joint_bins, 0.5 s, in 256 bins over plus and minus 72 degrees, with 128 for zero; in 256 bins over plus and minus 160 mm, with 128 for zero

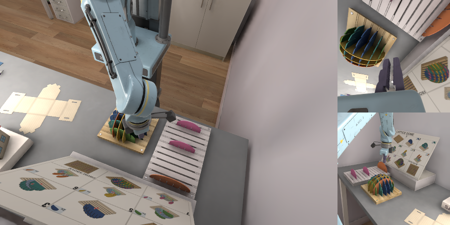R joints -19 47 24 82 -37 65 76, 552 331 942, -3 2 -100, 72 70 -1, 8. Torso joints 531. Camera 779 448 1447, -56 -10 -82, -33 94 11

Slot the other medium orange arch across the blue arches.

110 150 113 78 133 153 162 32 128
